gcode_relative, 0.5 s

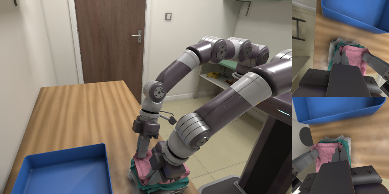R 675 -29 874, 27 25 -93, 4 -97 -25, 7. L 676 77 872, 27 -25 -93, -4 -97 25, 6. Base. Camera 847 391 1326, -35 -82 -45, -93 36 5

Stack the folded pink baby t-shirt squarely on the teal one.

T1 G91 G1 X2.9 Y-3.0 Z-8.9 A-0.1 B1.0 C0.0 S39.7
T2 G91 G1 X3.2 Y2.5 Z-8.7 A0.0 B1.0 C0.0 S39.6
